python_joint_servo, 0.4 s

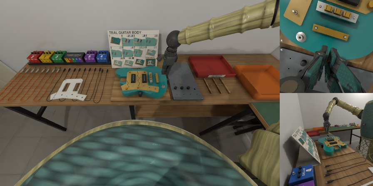R joints 126 31 45 111 -66 -59 -36, 684 -111 129, 0 1 -100, 99 13 0, 6. Torso joints 648. Base. Head 7 55. Camera 122 8 636, 57 7 -82, 12 -99 0
arm.servo_j([2.198, 0.538, 0.792, 1.944, -1.155, -1.027, -0.629])
arm.gripper.move(0.006)
torso.move(0.648)
base.move(0.000, 0.000, 0.000)
head.move(0.119, 0.960)

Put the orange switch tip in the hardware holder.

arm.servo_j([2.160, 0.628, 0.737, 1.870, -1.197, -1.035, -0.766])
arm.gripper.move(0.000)
torso.move(0.647)
head.move(0.119, 0.959)
